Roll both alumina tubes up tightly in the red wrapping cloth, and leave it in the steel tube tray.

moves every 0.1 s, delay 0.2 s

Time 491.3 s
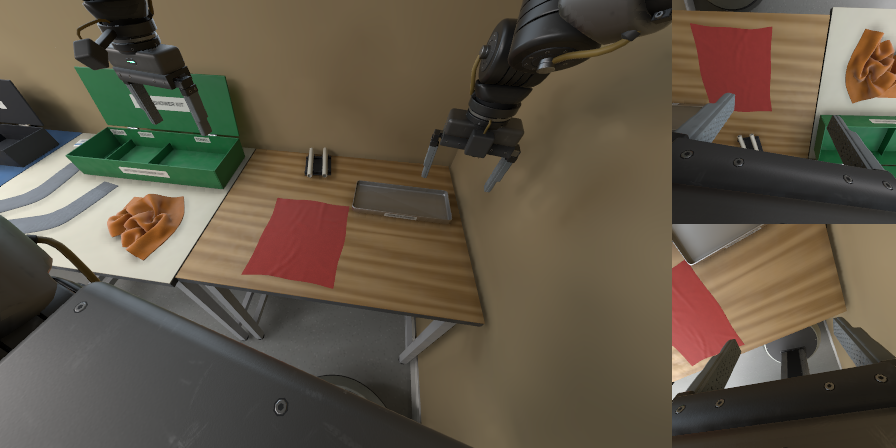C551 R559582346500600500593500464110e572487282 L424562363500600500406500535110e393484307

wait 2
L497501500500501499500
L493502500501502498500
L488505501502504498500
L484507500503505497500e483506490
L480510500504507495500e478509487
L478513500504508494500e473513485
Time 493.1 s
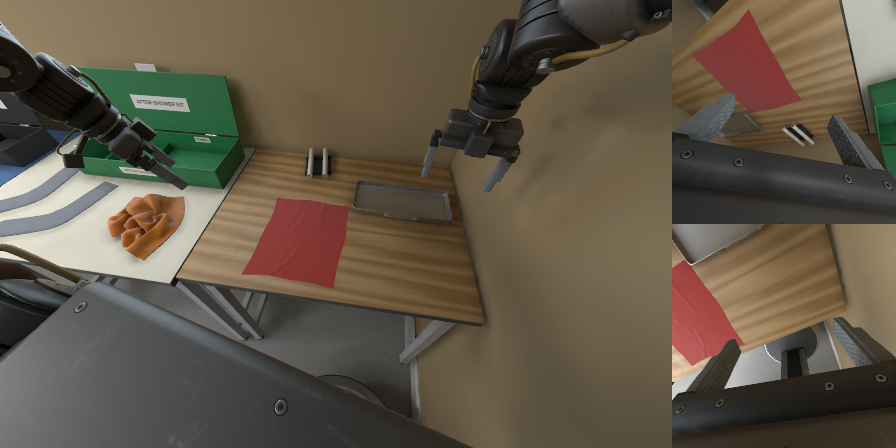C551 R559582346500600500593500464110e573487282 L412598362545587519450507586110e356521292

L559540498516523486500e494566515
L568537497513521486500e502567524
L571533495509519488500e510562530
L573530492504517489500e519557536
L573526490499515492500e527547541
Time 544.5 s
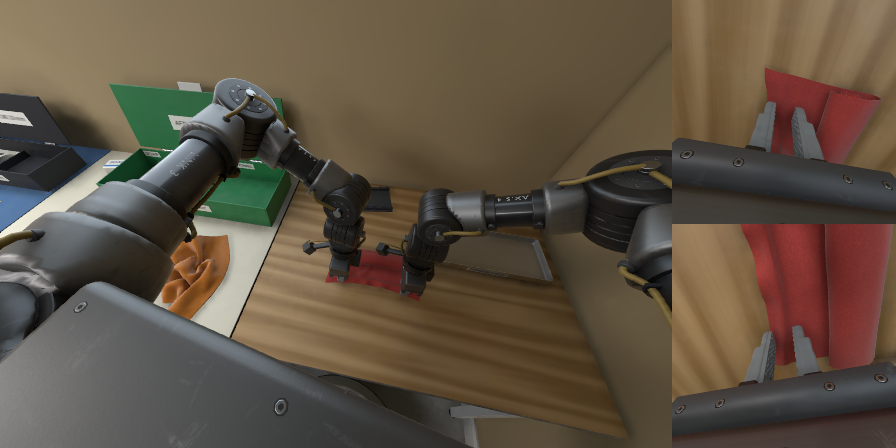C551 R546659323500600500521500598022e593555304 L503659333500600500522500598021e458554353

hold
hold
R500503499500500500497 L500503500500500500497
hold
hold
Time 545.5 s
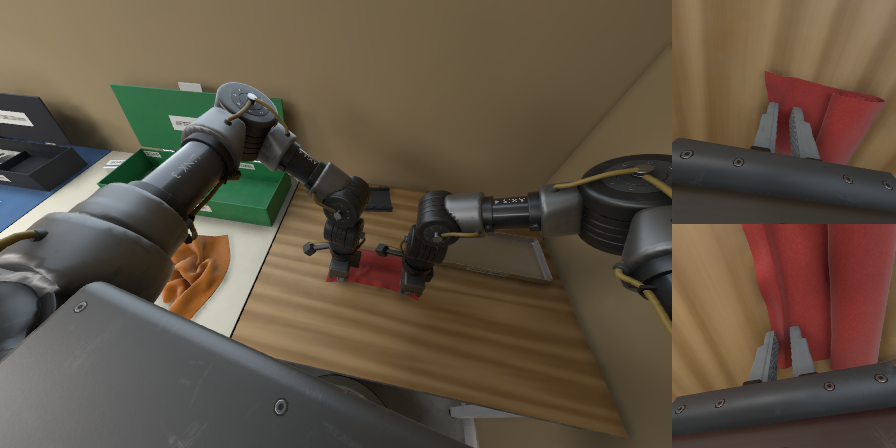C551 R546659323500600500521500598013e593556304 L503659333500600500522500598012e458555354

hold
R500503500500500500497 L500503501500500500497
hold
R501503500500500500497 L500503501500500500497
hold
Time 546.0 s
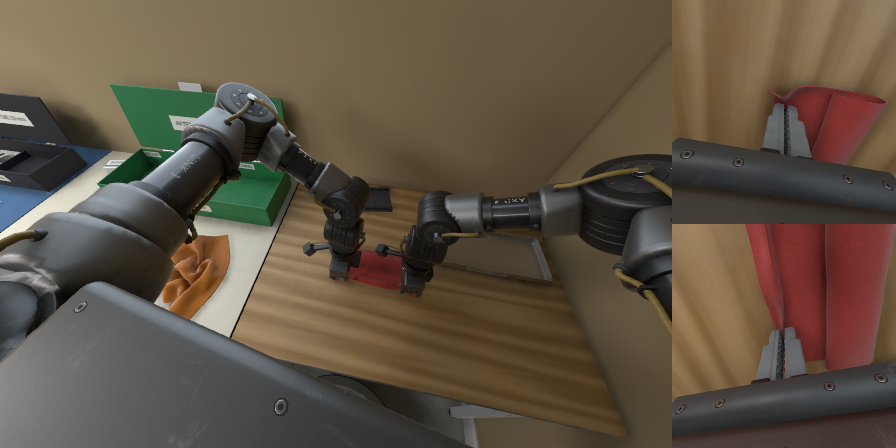C551 R546659323500600500521500598005e593556304 L503659333500600500521500598003e458555354

hold
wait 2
R501503500500500500508 L500496502500500500532
L500488504
L501483504
L501484503
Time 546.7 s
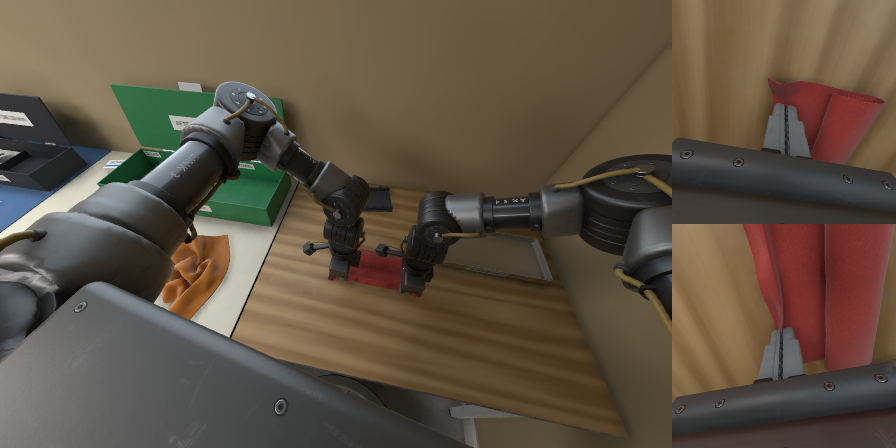C551 R546659323500600500521500598002e593556304 L503657333500600500521500598016e457553354

L501491501
hold
hold
hold
hold
L500506501
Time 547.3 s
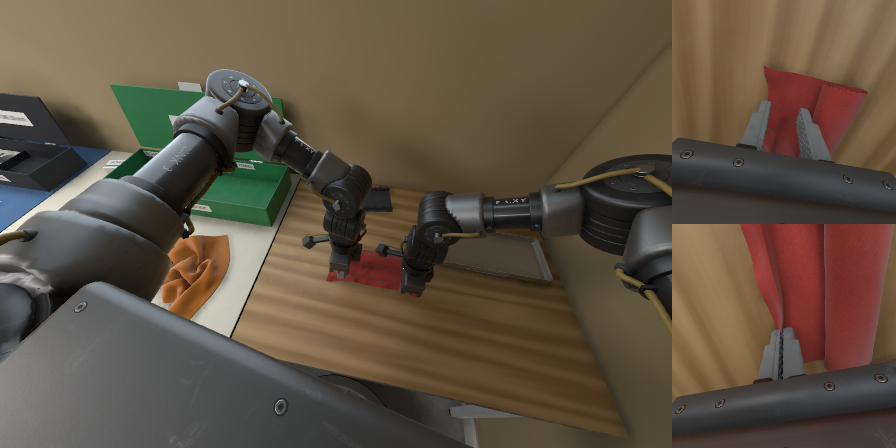C551 R546659323500600500521500598002e593556304 L504653334500600500521500598032e457550354

L500513502e503507500
L500515502
L500513501
L501510500
L500507500
L500504501
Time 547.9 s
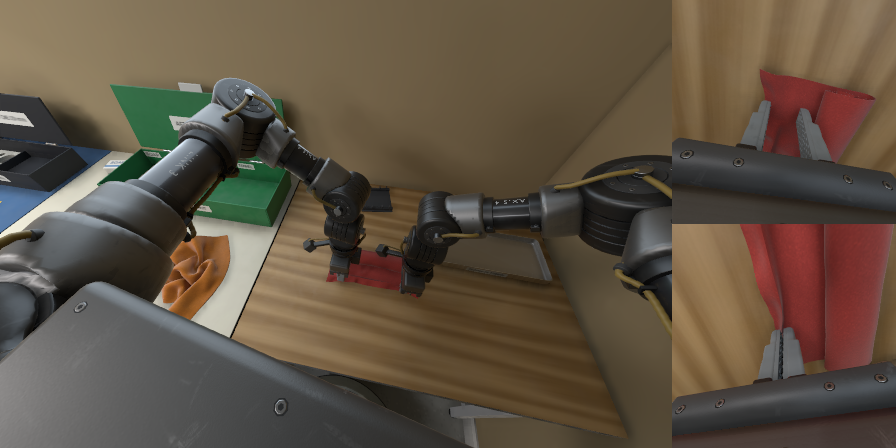C551 R546660323500600500521500598002e593556304 L504660335500600500521500598032e458555354

hold
hold
L500503500500500500497
L500503500500500500496
hold
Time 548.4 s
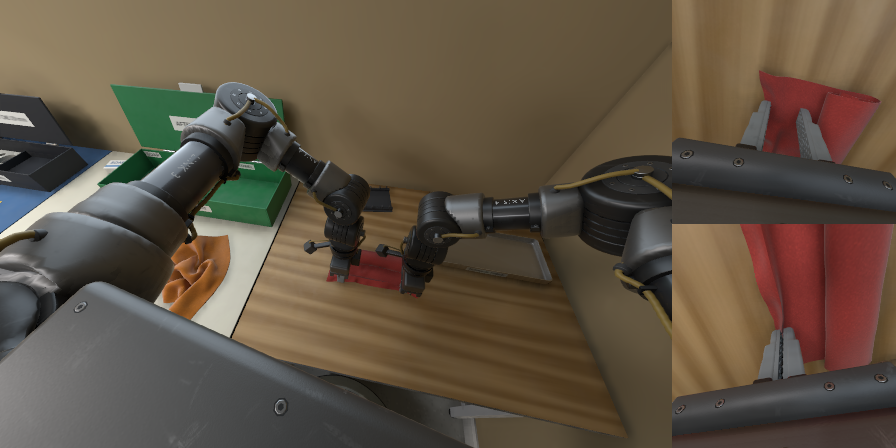C551 R546660323500600501521499598002e593556304 L504660335500600500521500598029e458555354

L500503501500500500497
hold
L500503501500500500497
hold
L500503501500500500497
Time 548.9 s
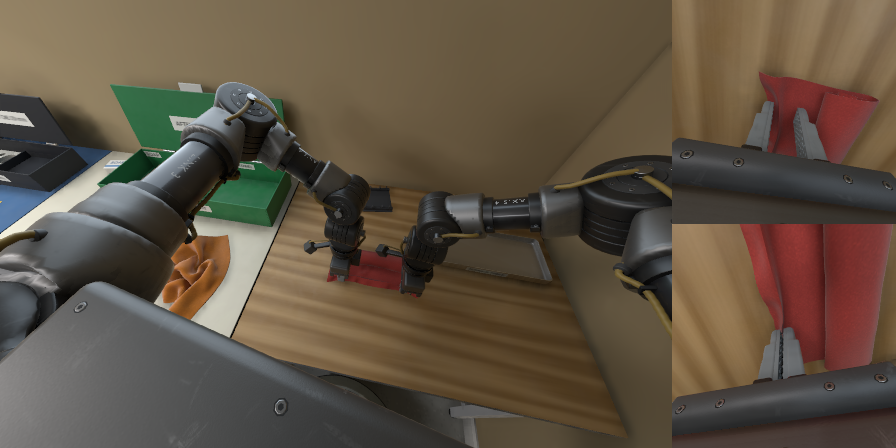C551 R546660323500600501521499598002e593556304 L504660335500600500521500598023e458555354

hold
L500503500500500500497
hold
L499503500500500500497
hold
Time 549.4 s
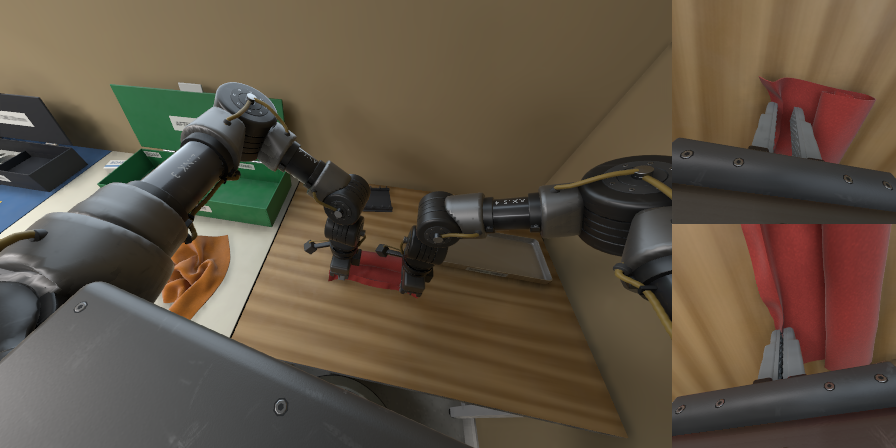C551 R546660323500600501521500598002e593556304 L504660335500600500522500598014e458555354

L499503501500500500497
hold
L500503501500500500497
hold
L500503501500500501497
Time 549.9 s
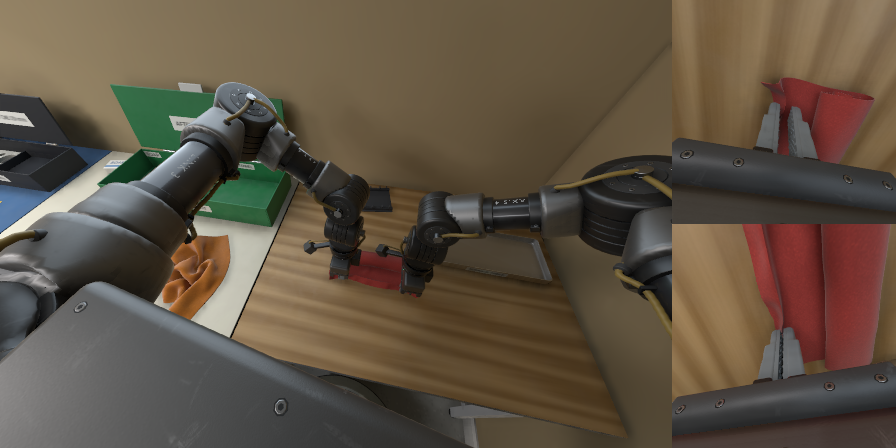C551 R546660323500600501521499598002e593556304 L504660335500600500522500598008e458555354

hold
hold
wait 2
R502493505499500500490 L501495506
R504483512 L502487512
R506476522 L505480519
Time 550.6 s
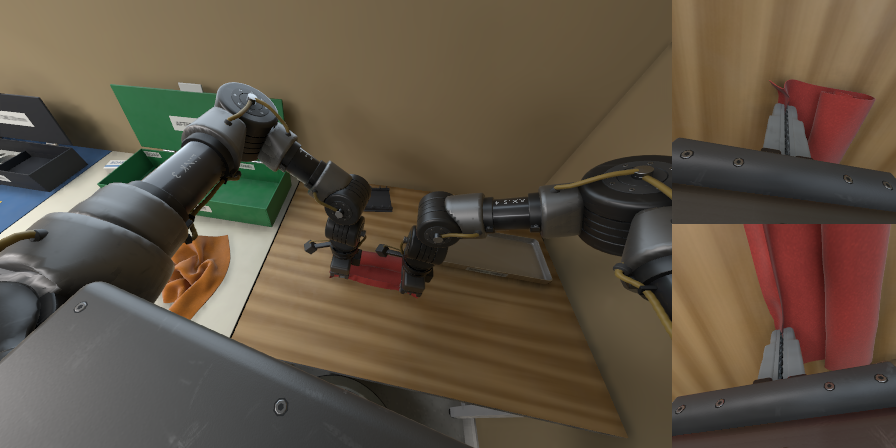C551 R546659324500600500521500598002e593555304 L504659335499600500522500598002e458554354

R507475528 L506478524
R508481534e492483503 L508481529
R509489539501500500500 L508488533
R510496542503500499500 L509495536502500499500
R510501542505500499500 L508499537505500499500
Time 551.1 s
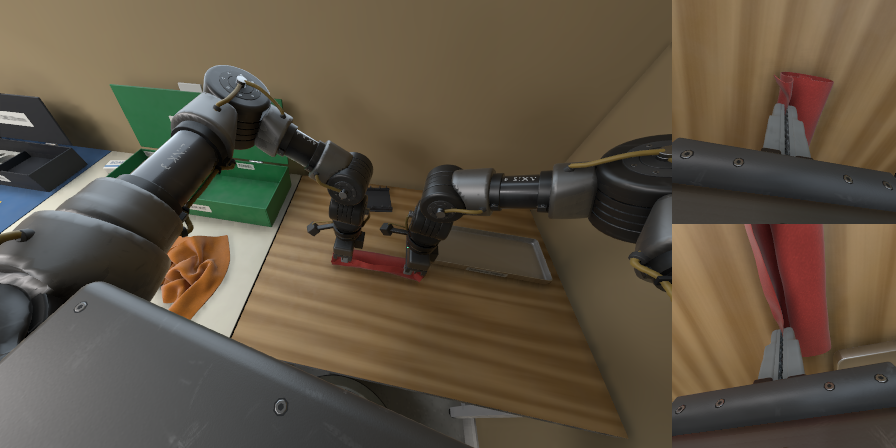C551 R550650338500600500521500598002e590549305 L507651348500600500522500598002e457548354

R509503542507500498500 L508500537507500498500e507498498
R509504541508500498500 L509502536508500498500
R509505540508500498500 L509503534508500498500
R510505539508500498500 L508504532508500498500
R508506531507500498500 L506505525506500499500
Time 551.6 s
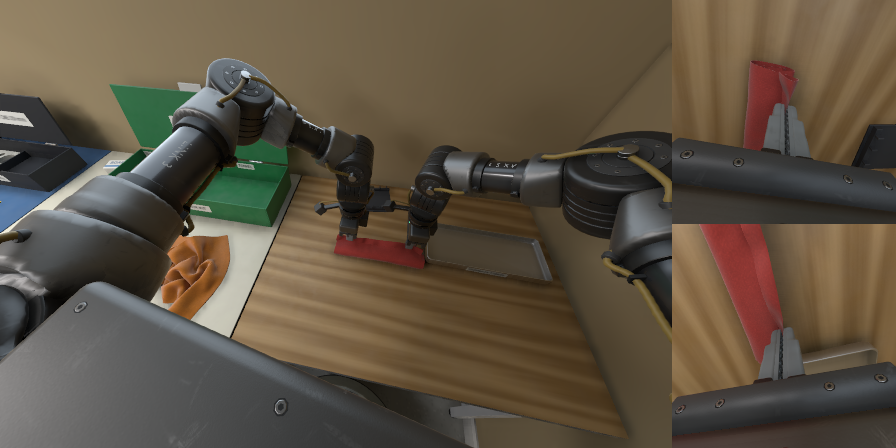C551 R555650359502600510521490597002e583551307 L511650366502599510521490597002e459547353

R505504523505500499511 L504504519505500499511
R503502514503500500500 L503501514
R503500510 L503499512
R502499510 L503499515
R502499511 L503498518
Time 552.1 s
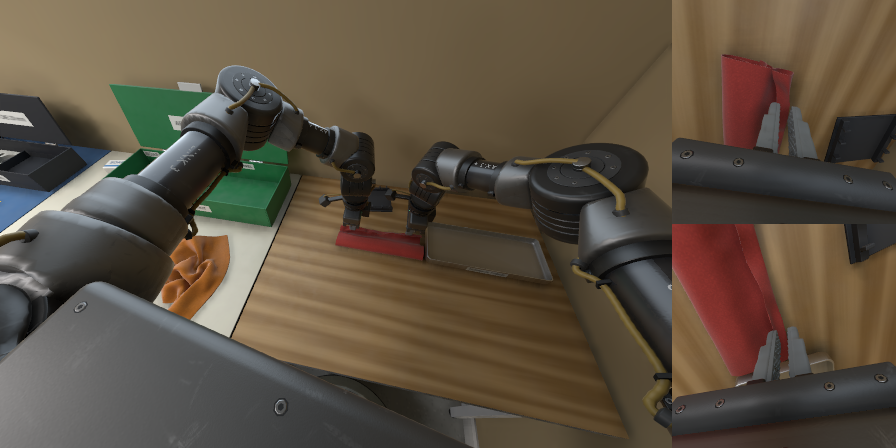C551 R558652370503599517521483596013e577555308 L514652376504599517521483596013e462549352

R501494509 L497492519
R501488505500500500540 L490484516500500500514
R496484499500500500540 L481476508499500500500e481480503
R490485493498500500540 L475472498498500500500e474475503
R483491489497500500540 L469473486497500501500e467473502
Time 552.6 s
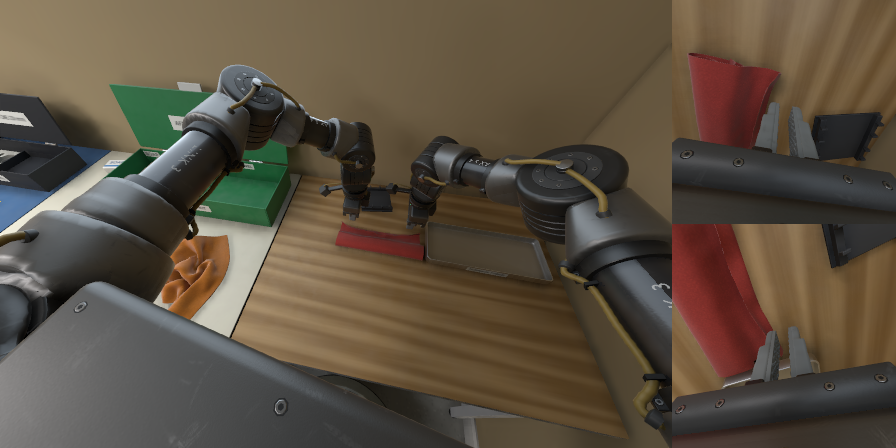C551 R558648373503599517521483596030e574554308 L511646383504599516521483596023e459545353

R477498488496500501538 L465477476496500501500
R474502488495500501500 L464482468495500501500
R474503488494500501500 L465484465494500501500
R475504488495500501500 L467486465494500502500
R477504489496500501500 L470487468495500502500e470487497
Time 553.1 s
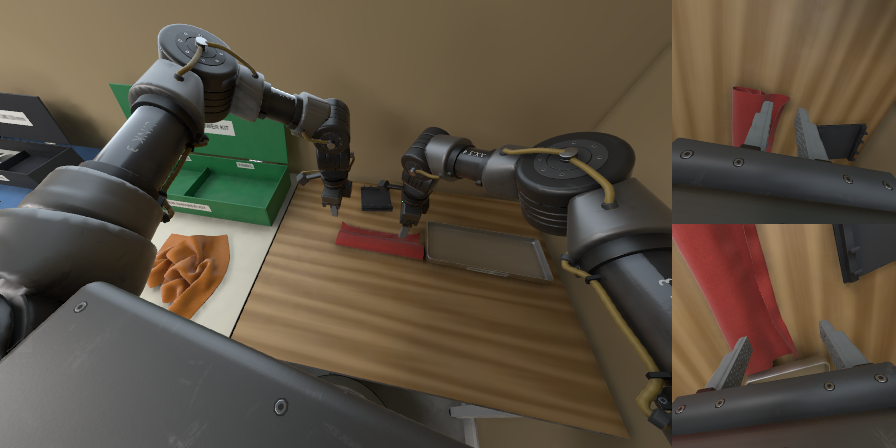C551 R547646368502600509521491597082e568552309 L494635372503599510522490597027e441534353

R479503489496500501500 L474488471495500501500e474488496
R482503491496500501500 L476489474496499501500e476490496
R485503492497500501500 L479492478496499501500e481493496
R486502494497500500500 L483493482497500501500
R489501494 L487495485497500501500
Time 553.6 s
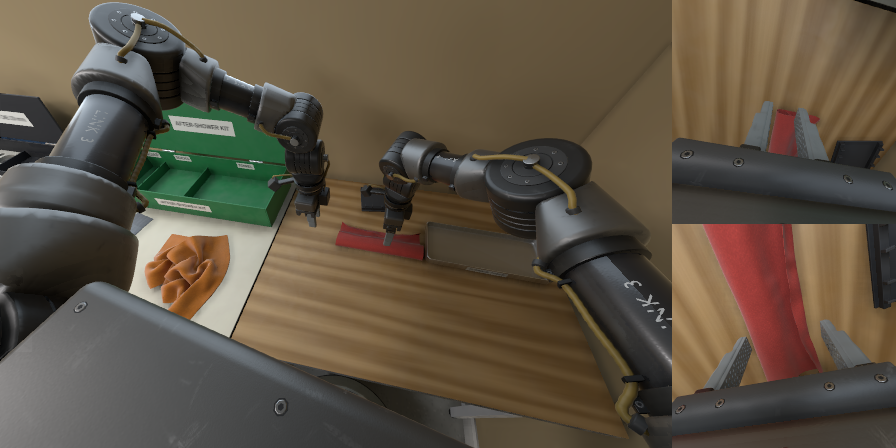C551 R537648363501600503521497598082e561555309 L481629358501600503521497598027e428529352

R492501496498500500500 L490495489
R495500498 L494497494
R498500499 L498499497
hold
hold
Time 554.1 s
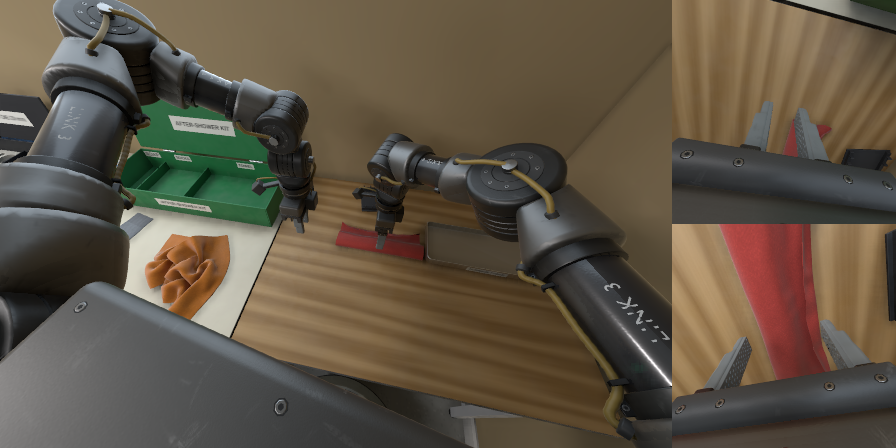C551 R533648361501600500521500598082e557556309 L476627353500600501521499598027e423528350

R500500500
R500504500
R499511499
R500518499
R500522499
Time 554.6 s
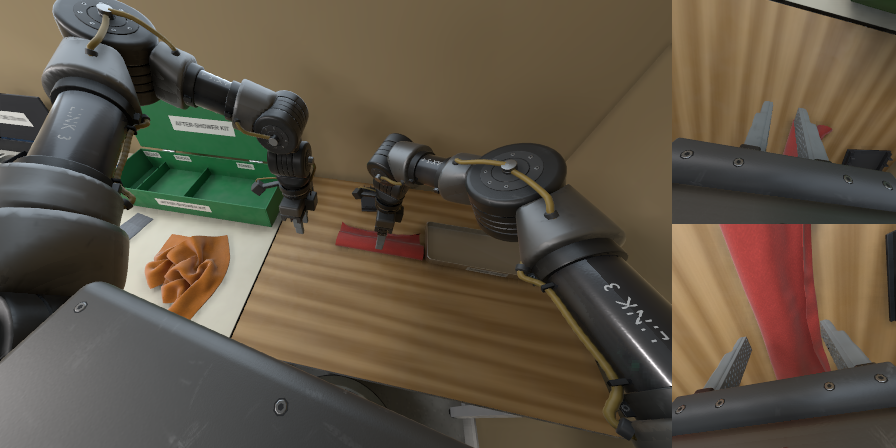C551 R533649361501600500521500598082e557557309 L476628353500600500521500598027e423528351

R500521499
R499517499
R500510500
hold
hold
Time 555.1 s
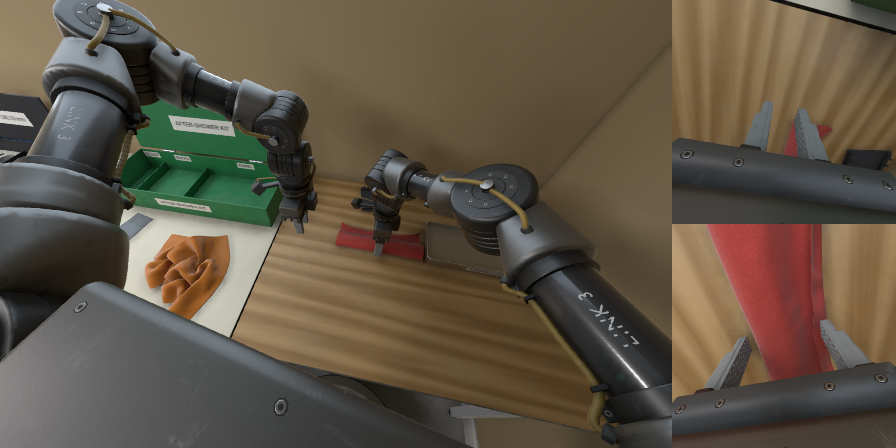C551 R533659361501600500521500598082e554564308 L476628353500600500521500598027e423528350

hold
R501500500500500500497
hold
R500500500500500500497
R500500500500500500497
R500500499500500500497
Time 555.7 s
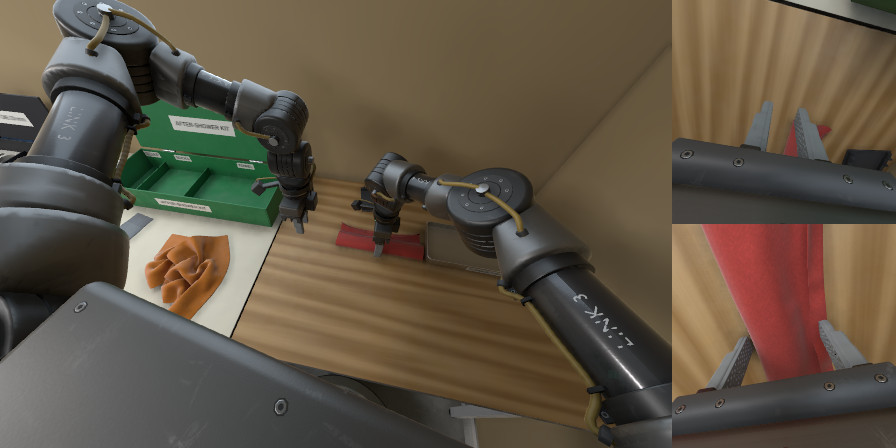C551 R533659361501600500521500598076e554564308 L476628353500600500521500598027e423528350

R500500499500500500497
R500500500500500501497
R500500500500500500497
R500500500500500500497
R500500500500500500497
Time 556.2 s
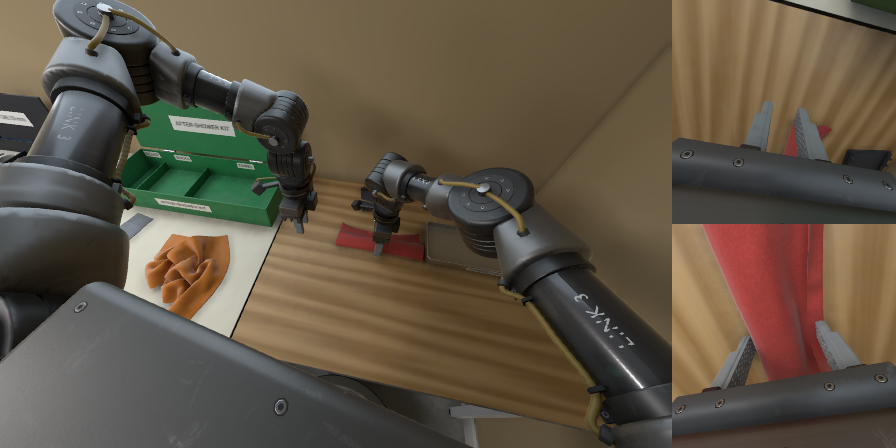C551 R533659361500600500521500598070e554564308 L476628353500600500521500598027e423528350

R500500500500501500497
R500500500500500500497
R500500499500500500497
R500500500500500500497
R501500500500500500497
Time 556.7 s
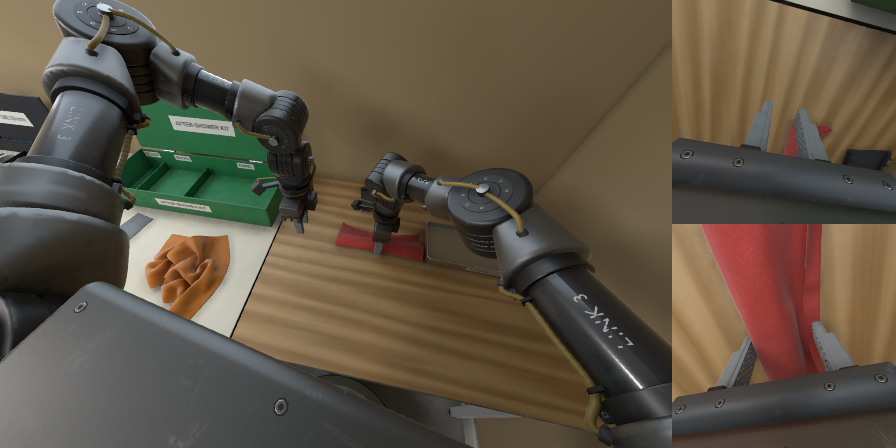C551 R533659361500600500521500598062e554564308 L476628353500600500521500598027e423528350

R501500500500500500497
R500500500500500500497
R500500500500500500497
R500500500500500500497
R500500500500500500497
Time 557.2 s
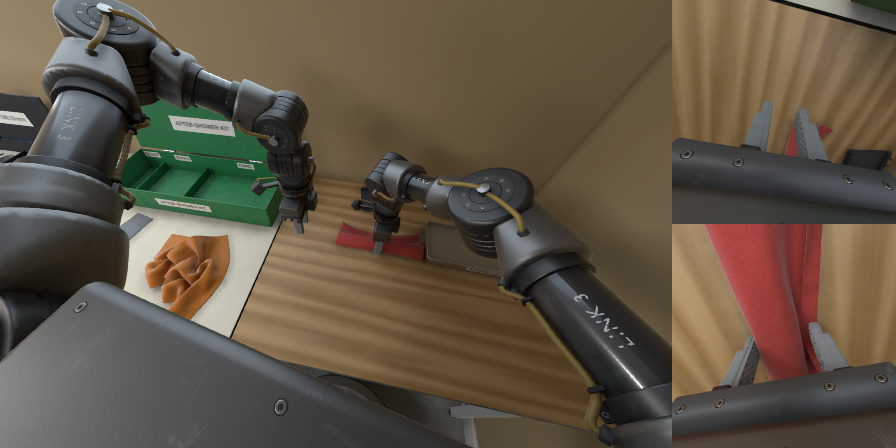C551 R533659361500600500521500598055e554564308 L476628353500600500521500598027e423528350

hold
R500500500500500500497
hold
R500500500500500500497
hold
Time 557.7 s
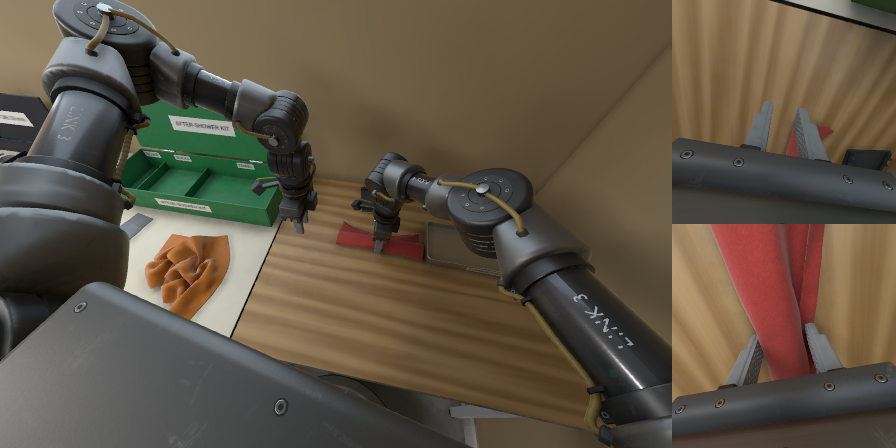C551 R533659361500600500521500598047e554564308 L476628353500600500521500598027e423528350

R500500499500500500497
hold
R500500500500500500497
hold
R500500500500500500497
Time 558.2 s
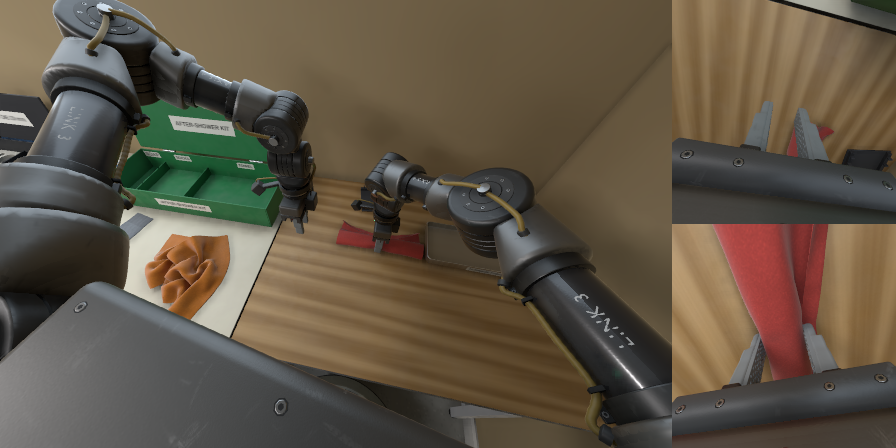C551 R533659361500600500521500598043e554564308 L476628353500600500521500598027e423528350

hold
hold
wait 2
R501492500
R501483500
R501470501
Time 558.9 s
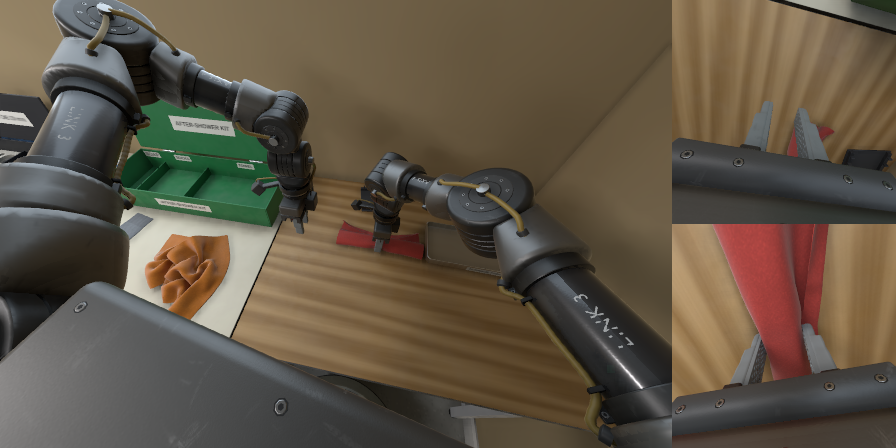C551 R533659361500600500521500598042e555564308 L476628353500600500521500598027e423528350

R501462499500500500497
R507454496
R516455491
R530467485
R541484480
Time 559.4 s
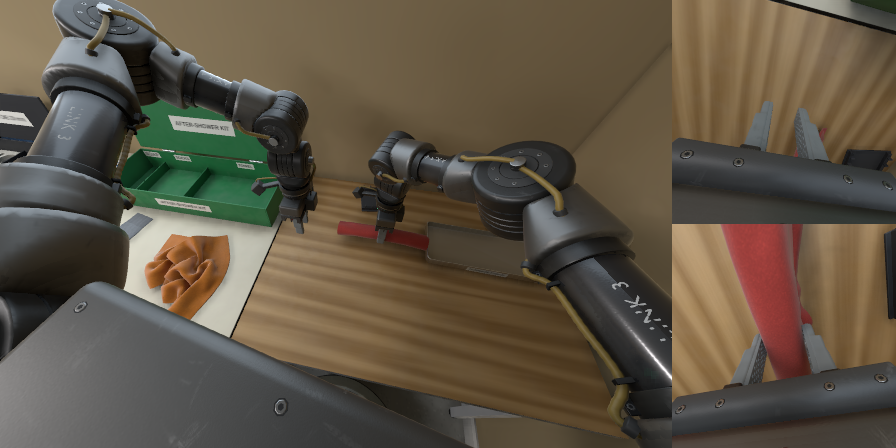C551 R535642360501600500521500598042e564549309 L476628353500600500521500598027e423528350

R548497477e558489490
R548502477e556494487
R547503476e551495485
R547504476e548496483
R547504476
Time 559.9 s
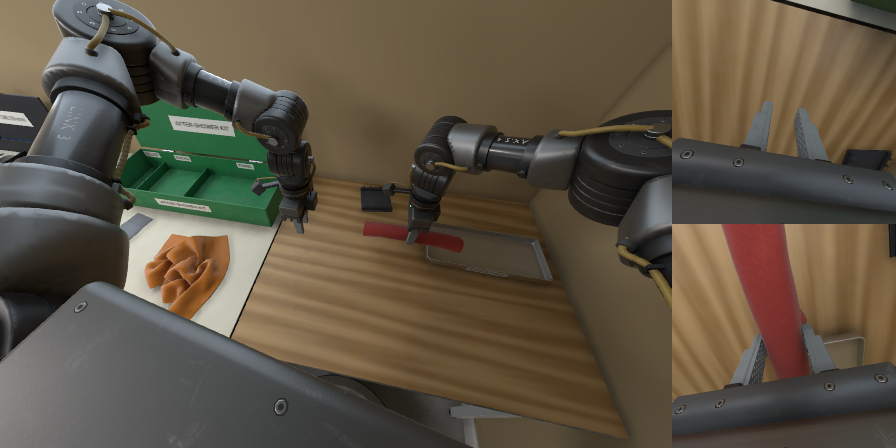C551 R558637349500600500521500598042e592543304 L476628353500600500521500598027e423528350

R548504477
R547504477
R548504477
R547503476
R547503476e537498472
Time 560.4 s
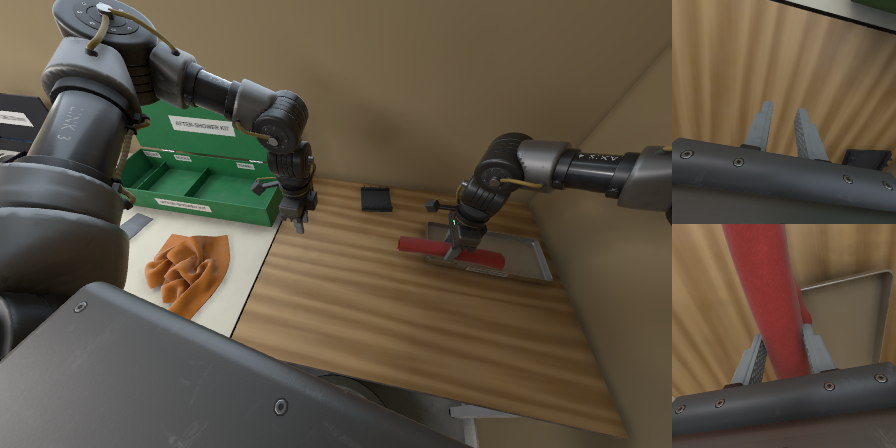C551 R582640337500600500521500598042e614543293 L476628353500600500521500598027e423528350

R544503478e531497474
R540503480e526497476
R531502485
R522501489
R511500494
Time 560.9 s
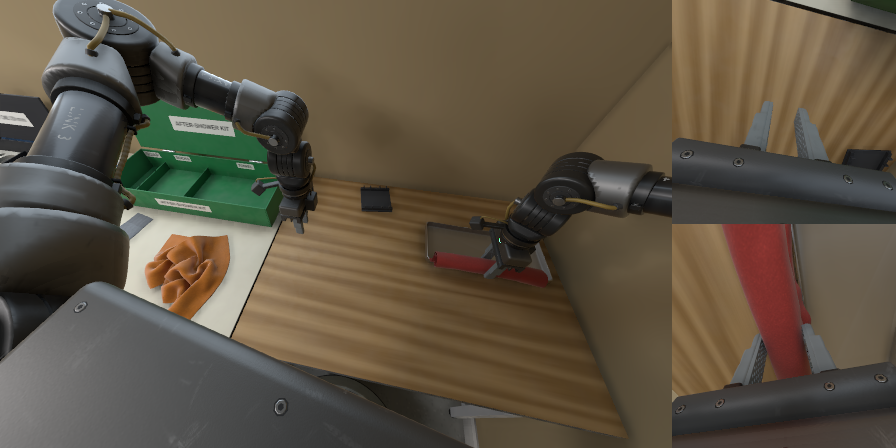C551 R601641327500600500521500598042e629542280 L476627353500600500521500598027e423528350

hold
hold
hold
hold
hold
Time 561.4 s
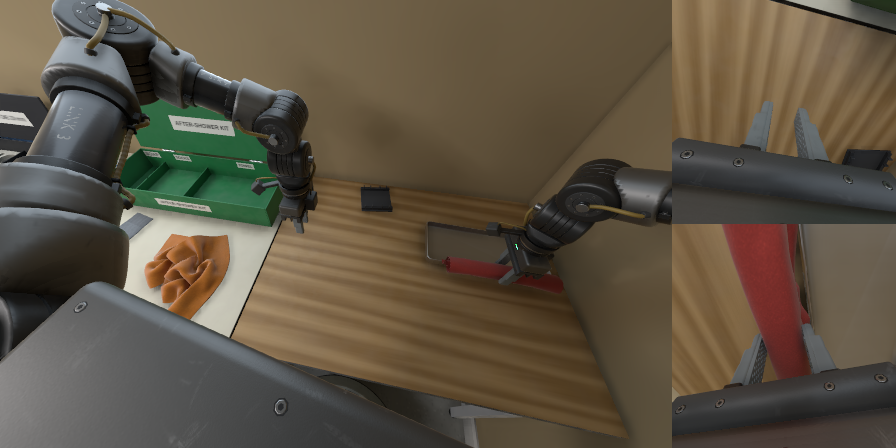C551 R606642325500600500521500598042e631542278 L476627353500600500521500598027e423528350

hold
hold
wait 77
R502503510
R504507520
R505510527
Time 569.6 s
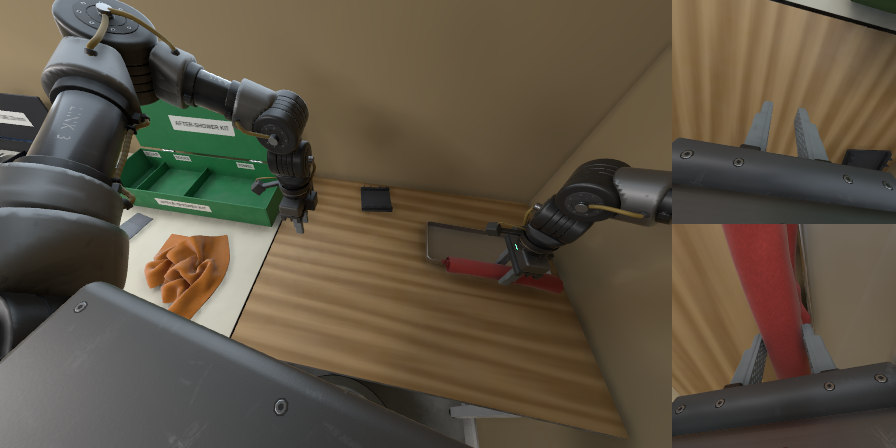C551 R606642325500600500521500598042e630543279 L476627353500600500521500598027e423528350

R506510529
R506510529
R506508529501499500500
R506509529
R506511529
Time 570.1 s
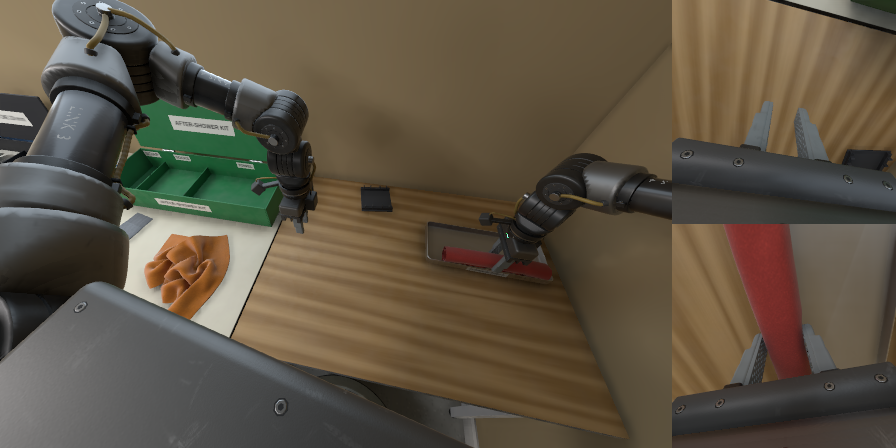C551 R609648340500600500521500598042e621549288 L476627353500600500521500598027e423528350

R505514528
R505515526
R504516518
R502514511
R501509504
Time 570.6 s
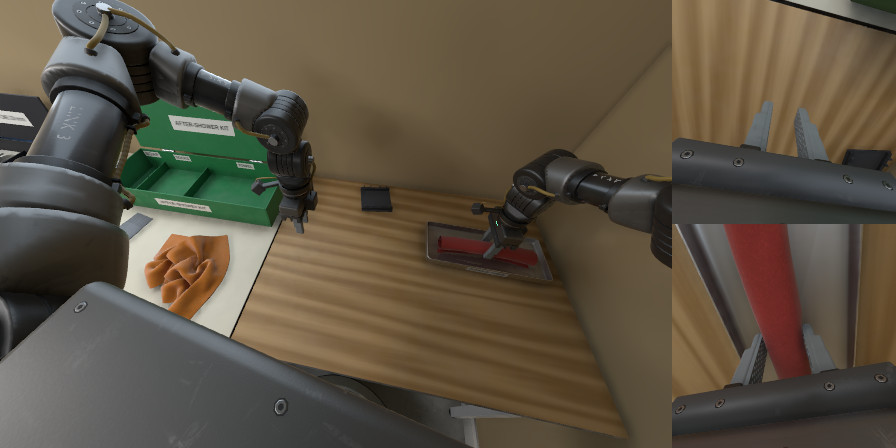C551 R612655353500600500520500598042e607558297 L476627353500600500521500598027e423528350

R501504501500500500512
hold
R500500500
hold
hold
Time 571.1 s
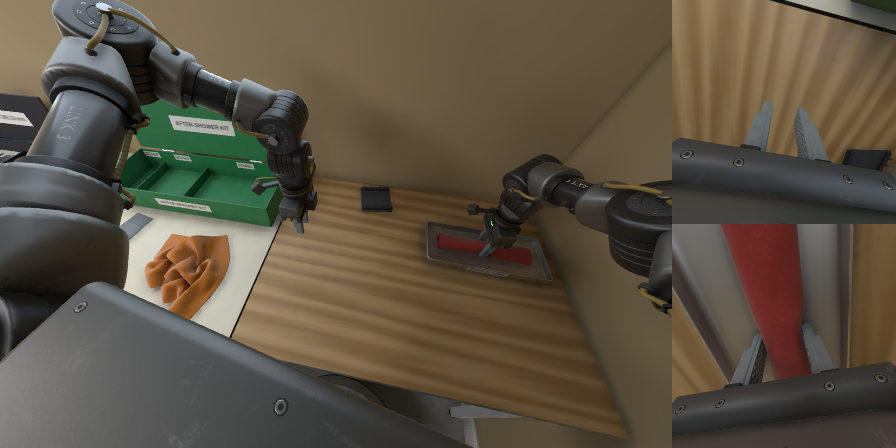C551 R612658355500600500520500598052e604561299 L476627353500600500521500598027e423528350

hold
hold
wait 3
R500489499
R499477499500501500516
R497465496
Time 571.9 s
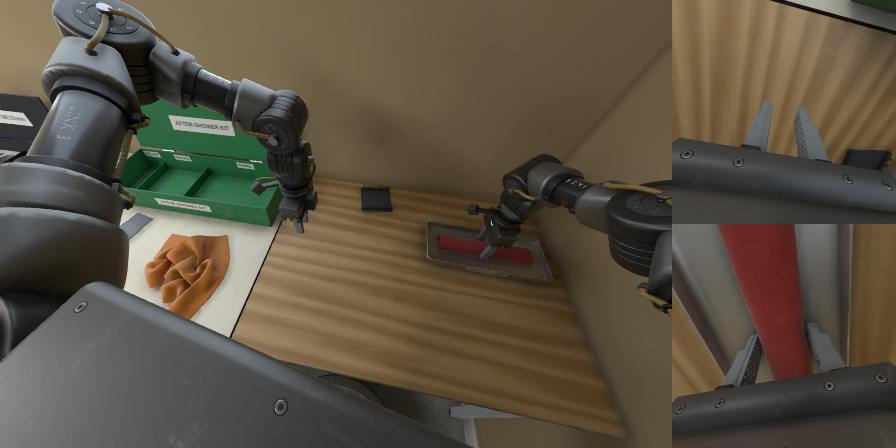C551 R612656355500600500520500598054e605560298 L476627353500600500521500598027e423528350

R492460490500500500500
R485461481
R477468472
R472474466
R470477464
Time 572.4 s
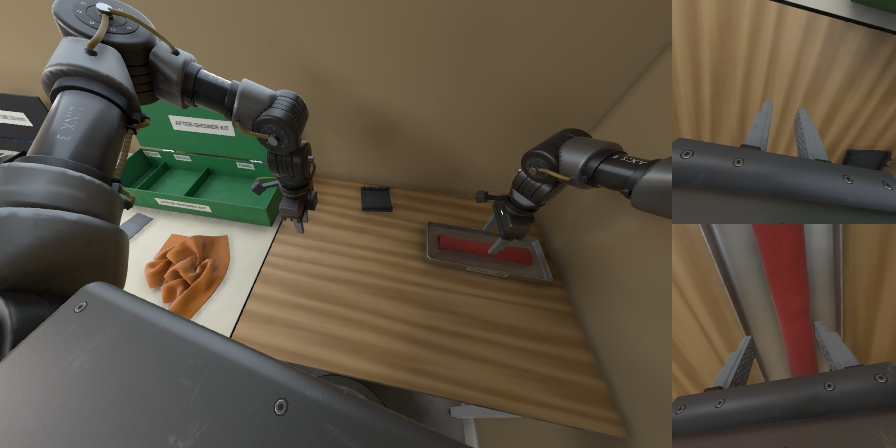C551 R605637346500600500521500598070e616545292 L476627353500600500521500598027e423528350

R471480466
R474482469e510484489
R479486476e504481493
R485490482e501485496
R491495490e500492498
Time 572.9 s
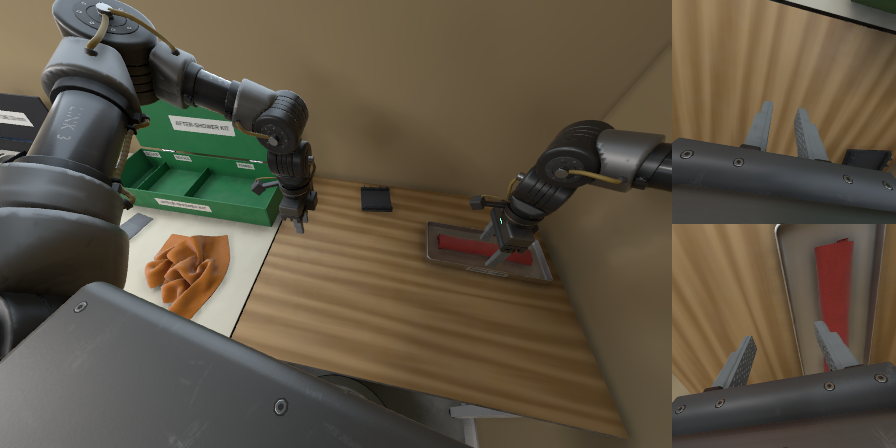C551 R593629333500600501521499598070e623537285 L476628353500600500521500598027e423528351

hold
hold
hold
hold
hold
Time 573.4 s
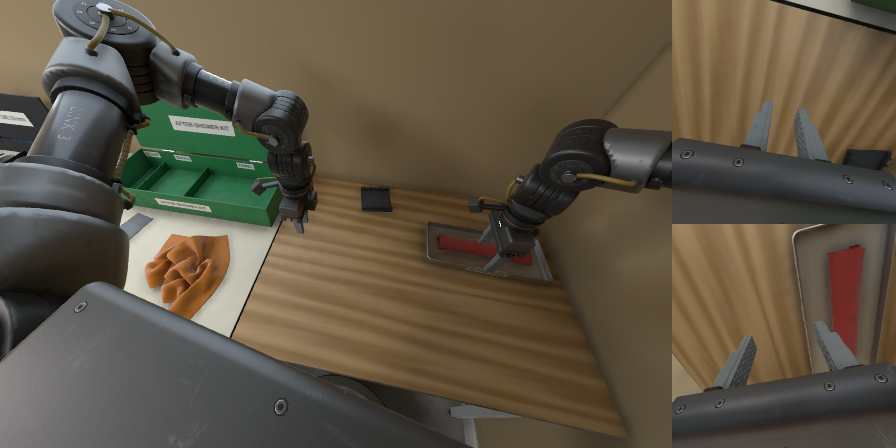C551 R591628330500600500521500598070e623534284 L476628353500600500521500598027e423528350

hold
hold
hold
hold
hold
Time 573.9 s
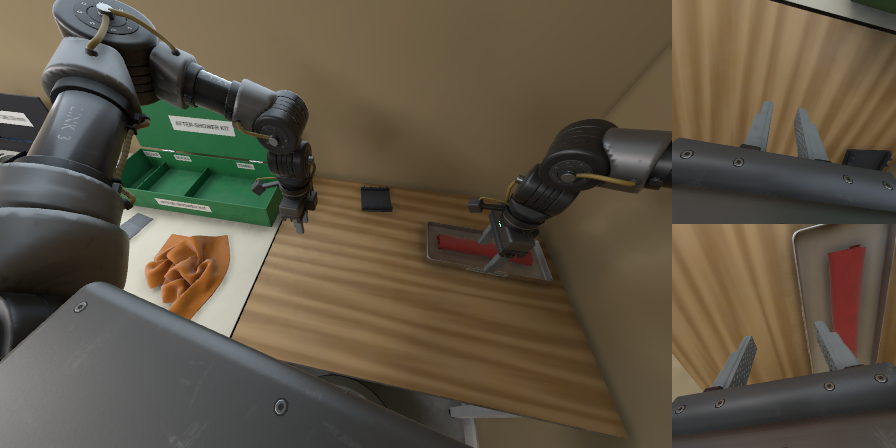C551 R591628330500600500521500598070e623534284 L476628353500600500521500598027e423528350

hold
hold
hold
hold
hold
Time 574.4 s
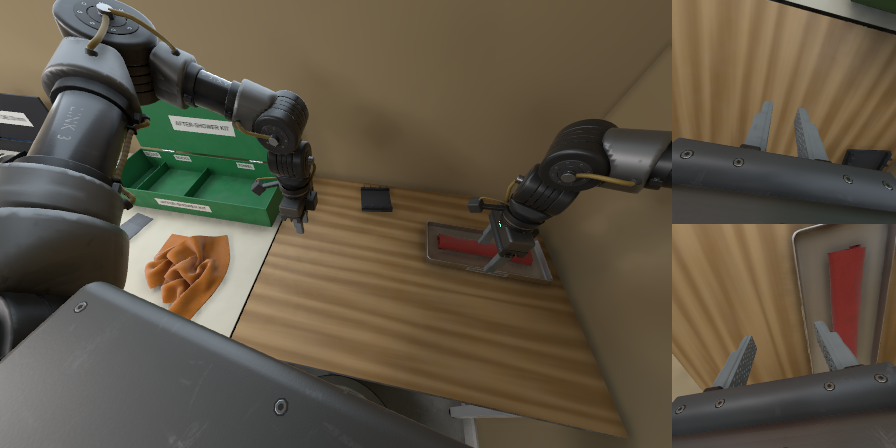C551 R591628330500600500521500598070e623534284 L476628353500600500521500598027e423528350

done
